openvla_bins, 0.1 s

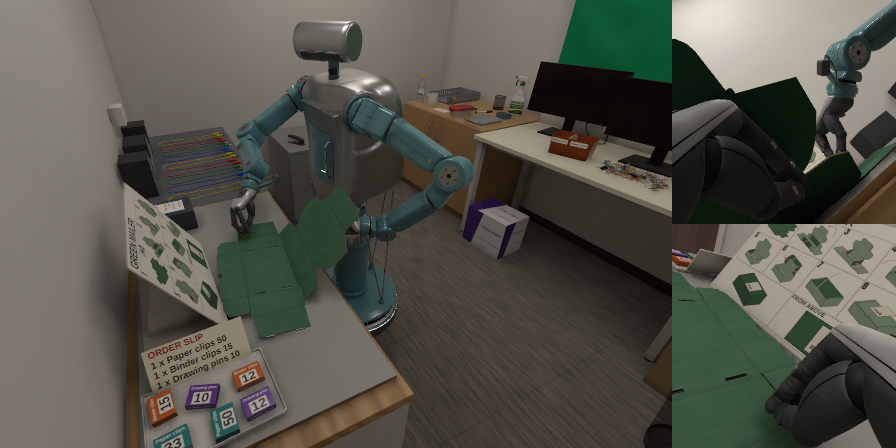R -292 21 1170, 17 97 15, -58 23 -78, 0, tips 9 45 119, 18 45 124, 1 51 126. L -61 14 1159, -87 43 24, 49 73 48, 0, tips 14 -38 123, 21 -48 125, 5 -49 125. Base. Camera 1493, -1 -84 -54

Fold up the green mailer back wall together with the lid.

128 128 128 128 128 128 0 128 128 128 128 128 128 128 128 128 128 128 128 128 128 128 0 128 128 128 128 128 128 128 128 128 128 128 128
